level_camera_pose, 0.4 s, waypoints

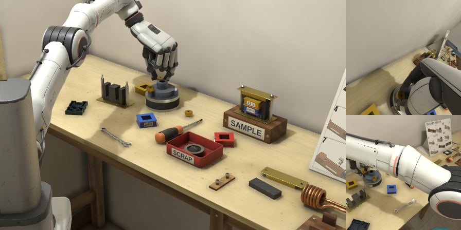R -37 712 1783, 0 100 2, 93 1 -36, 8, tips 20 45 176, 23 87 177, 10 62 93, -14 58 83, -30 58 75. Base. Camera 799, 0 43 90, 100 -1 0
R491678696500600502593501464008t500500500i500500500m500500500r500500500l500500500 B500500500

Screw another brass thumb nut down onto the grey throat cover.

R491678696499600501592501462000t503512497i501490497m500502496r499503497l500502498
